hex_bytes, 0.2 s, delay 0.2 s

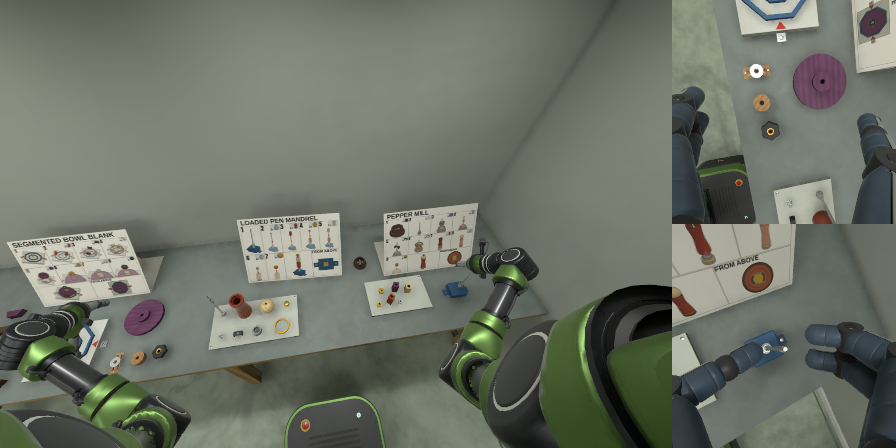R 522 815 479, 34 81 48, 94 -29 -19, 32, tips 0 -25 130, 12 24 131, -12 24 131. L -731 768 234, -36 93 10, 8 -8 99, 126, tips 0 75 145, 12 -74 147, -12 -74 147. Base. Camera 1037, 0 77 64, 100 0 0

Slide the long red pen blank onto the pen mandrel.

71D5E77A97F17FD908BD8800800800800800800800800800800800800800800800000800800800800800800800800800800800800
